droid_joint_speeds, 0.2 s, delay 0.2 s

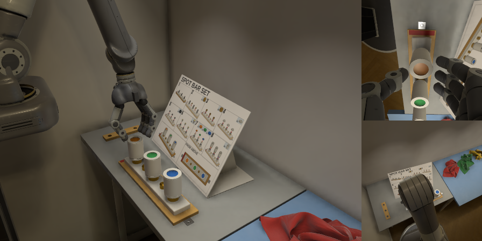R joints -19 24 -16 141 -9 18 1, 396 -14 151, 2 -13 -99, 100 6 1, 52, tips 0 -38 176, 30 36 178, 0 36 178, -30 37 178. Torso joints 868. Camera 76 -922 664, 43 78 -45, 87 -49 -2

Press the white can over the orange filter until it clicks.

[0.01, 0.00, 0.00, 0.00, 0.00, 0.00, -0.01, 0.80, 0.000, -0.005, -0.001, 0.000, -0.002, 0.000, 0.000, -0.002, 0.000, 0.000, 0.000, 0.000, 0.000]
